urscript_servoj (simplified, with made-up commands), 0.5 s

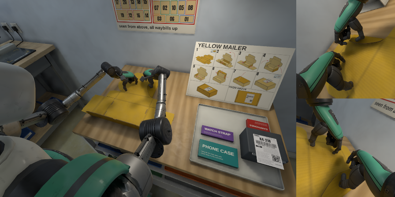R joints 67 5 -26 45 57 -57 -39, 718 -38 806, 10 21 -97, 67 71 22, 22, tips 17 20 108, 17 71 108, 6 43 74, -10 40 66, -22 39 59. L joints 59 11 -35 70 31 -69 3, 671 63 796, 0 1 -100, -90 43 0, 47, tips 13 -4 123, 15 -90 124, 6 -43 75, -10 -40 66, -22 -39 59. Torso joints 190. Base. Camera 102 -327 1392, 61 30 -73, 35 -93 -9
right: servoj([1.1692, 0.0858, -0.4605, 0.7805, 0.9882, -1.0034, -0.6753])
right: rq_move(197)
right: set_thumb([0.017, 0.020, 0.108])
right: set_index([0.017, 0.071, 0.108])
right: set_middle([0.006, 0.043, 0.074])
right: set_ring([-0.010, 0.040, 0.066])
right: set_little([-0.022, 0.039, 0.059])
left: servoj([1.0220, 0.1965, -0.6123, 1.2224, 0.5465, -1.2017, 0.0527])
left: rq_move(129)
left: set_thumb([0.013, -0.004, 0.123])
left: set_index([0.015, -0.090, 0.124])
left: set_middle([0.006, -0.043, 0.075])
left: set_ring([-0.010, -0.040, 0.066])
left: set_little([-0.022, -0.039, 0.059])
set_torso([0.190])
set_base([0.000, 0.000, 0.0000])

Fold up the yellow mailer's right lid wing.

right: servoj([1.1831, 0.1892, -0.4560, 0.9320, 0.9546, -1.1478, -0.5596])
right: rq_move(158)
right: set_thumb([0.015, 0.009, 0.113])
right: set_index([0.015, 0.084, 0.115])
right: set_little([-0.021, 0.039, 0.059])
left: servoj([1.0149, 0.2119, -0.6044, 1.2712, 0.5461, -1.2304, 0.0662])
left: rq_move(164)
left: set_thumb([0.015, -0.014, 0.123])
left: set_index([0.016, -0.083, 0.124])
set_base([0.000, 0.000, -0.0002])
